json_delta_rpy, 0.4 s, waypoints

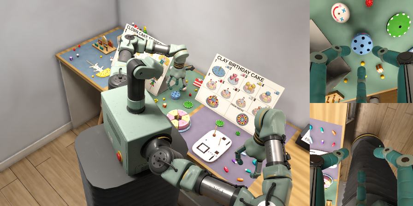R 331 -328 1111, 0 0 -100, -100 -5 0, 53, tips 0 -35 147, 30 17 147, -30 18 146. L 468 418 863, 0 0 -100, 39 -92 0, 47, tips 0 31 147, 27 -16 146, -27 -15 147. Base. Camera -303 -738 2018, 35 64 -68, 89 -44 4

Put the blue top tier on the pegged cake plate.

{"right": {"position": {"x": -0.1, "y": 0.1, "z": 0.0}, "grip": 0.37, "thumb": {"thumb_x": 0.0, "thumb_y": 0.2, "thumb_z": 0.0}, "index": {"index_x": 0.1, "index_y": 0.0, "index_z": -0.1}, "middle": {"middle_x": -0.2, "middle_y": 0.2, "middle_z": -0.1}}, "left": {"position": {"x": 0.3, "y": -2.6, "z": -10.4}, "grip": 0.45, "thumb": {"thumb_x": 0.0, "thumb_y": 10.0, "thumb_z": 0.0}, "index": {"index_x": 9.0, "index_y": -5.5, "index_z": 0.0}, "middle": {"middle_x": -8.0, "middle_y": -5.5, "middle_z": 0.0}}, "base": {"forward": 0.0, "left": 0.1, "turn_left": 0.0}}
